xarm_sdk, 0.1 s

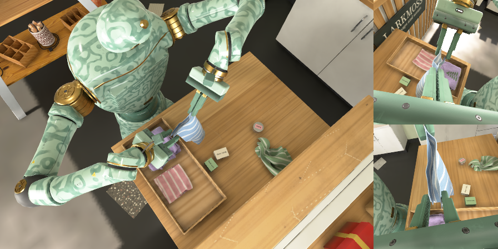R 462 -93 328, -2 79 -62, 100 3 0, 22. L 469 -3 398, 10 -69 -71, -99 -14 0, 2. Base. Camera 648 -203 1011, -25 24 -94, 71 71 -1
right.set_servo_cartesian([462.3, -92.7, 328.4, 180.0, -52.0, 91.5])
right.set_gripper_position(172)
left.set_servo_cartesian([468.8, -3.0, 397.6, -179.7, -44.6, -82.1])
left.set_gripper_position(18)
base.move(0.0, 0.0, 0.0)

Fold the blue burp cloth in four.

right.set_servo_cartesian([468.2, -95.6, 331.3, 179.9, -51.9, 91.6])
left.set_gripper_position(6)
base.move(0.1, -0.2, 0.0)
